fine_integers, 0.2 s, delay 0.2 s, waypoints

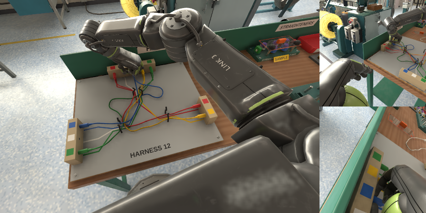R 568 -97 33, 6 4 -100, -25 -97 -5, 3, tips 14 34 105, 18 60 108, 6 45 63, -10 43 56, -22 42 51. L 396 457 257, -34 -51 -79, -77 64 -8, 96, tips 15 12 123, 21 -106 124, 4 -106 125, -13 -107 122, -28 -104 102. Base. Head -23 57. Camera 87 -23 487, 51 -22 -84, -39 -92 0
56848,-9704,3344,-30682,3888,-775,337,1388,3422,10519,1798,6010,10833,625,4507,6259,-1003,4327,5579,-2165,4152,5107,39566,45721,25746,10512,-23214,4571,9600,1503,1199,12308,2110,-10565,12424,401,-10619,12530,-1255,-10691,12154,-2815,-10436,10223,0,0,0,-3981,9886

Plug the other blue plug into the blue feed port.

54229,-10773,6344,-30816,2265,-642,1198,1628,2884,10604,1692,6791,10716,625,4403,7248,-988,4105,6221,-2171,3935,5621,39566,45721,25746,10517,-23214,4568,9600,1499,1195,12310,2112,-10563,12425,401,-10617,12531,-1257,-10692,12153,-2816,-10435,10223,-53,-7,-7,-3808,9843
